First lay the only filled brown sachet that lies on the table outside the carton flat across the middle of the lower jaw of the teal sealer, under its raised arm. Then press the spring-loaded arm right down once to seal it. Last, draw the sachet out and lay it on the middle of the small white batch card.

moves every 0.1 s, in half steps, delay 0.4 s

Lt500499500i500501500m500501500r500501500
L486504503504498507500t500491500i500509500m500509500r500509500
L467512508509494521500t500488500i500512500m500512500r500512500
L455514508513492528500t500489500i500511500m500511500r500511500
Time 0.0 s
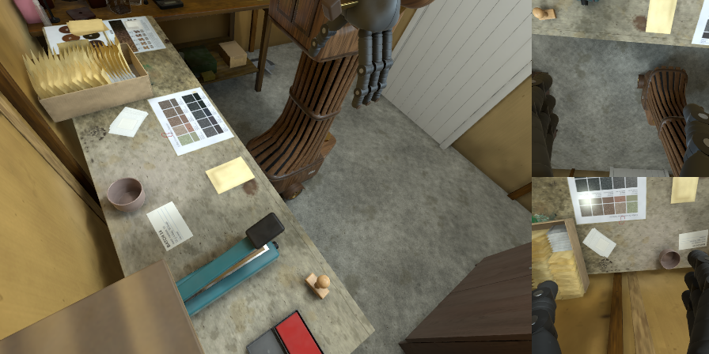C555 R433551402500600500554500416126t500425645i523574647m500574647r477574647e476522470 L541561354500600500446500584126t500576645i523426647m500426647r477426647e622499382

R502498500 L453514509513492528500t500491500i500511500m500511500r500511500
L464508506511492520500t500493500i500511500m500511500r500511500
L485502506t500494500i500511500m500511500r500511500
Lt500494500i500511500m500511500r500511500
L500498502t500493500i500511500m500511500r500511500
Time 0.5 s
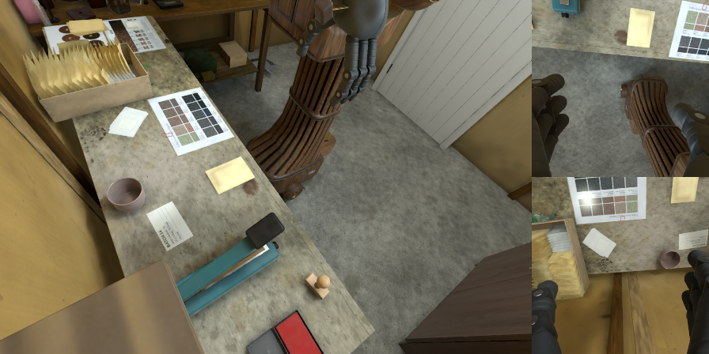C555 R433551402500600500554500416126t500425645i523574647m500574647r477574647e476523470 L532564356482598508443483581106t500563645i523439647m500439647r477439647e624504378

Lt500492499i500511500m500511500r500511500
Lt500491499i500505500m500505500r500505500
Lt500490500i500505500m500505500r500505500
Lt500490500i500504500m500504500r500504500
L498500502500500502500t500490500
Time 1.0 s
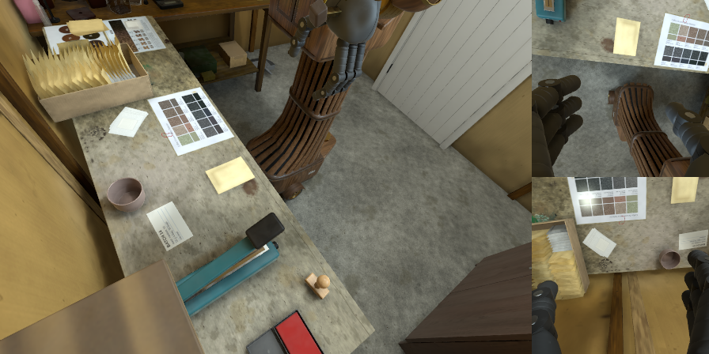C555 R433551402500600500554500416126t500425645i523574647m500574647r477574647e476523470 L530564356478597510443479579081t500555646i523456647m500456647r477456647e624505377

L495504507505500503500t500499500
L492508510507500505500t500499500
L489510513510498506500t500499500
L485512516514498507500t500495499i500503499m500503499r500503499
L482514520518498508500t500500499i500501500m500501500r500501500
